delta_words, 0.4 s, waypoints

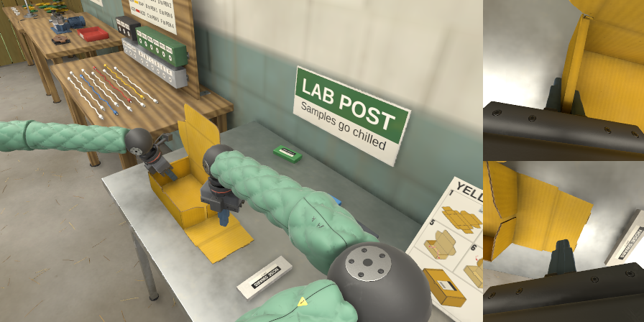R -57 694 670, 0 100 0, 92 0 -39, 0. L -262 764 966, 36 90 27, 59 1 -81, 9. Base. Camera 787, -1 59 81, 100 1 0

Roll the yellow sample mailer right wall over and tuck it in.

R right 20 down 9 near 28 cw 18 open 1 L right 4 down 14 away 4 tipaway 2 tipright 2 close 2 B500500500
